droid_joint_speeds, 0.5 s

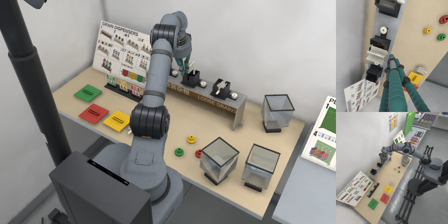R joints -28 5 53 60 -24 62 40, 718 257 277, 26 0 -97, -49 -86 -14, 11. Torso joints 861. Base. Camera -333 -347 1164, 60 40 -69, 55 -84 -1

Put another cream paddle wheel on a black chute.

[0.06, -0.04, 0.26, -0.41, -0.06, 0.18, -0.07, 1.00, 0.000, 0.000, 0.000, 0.000]
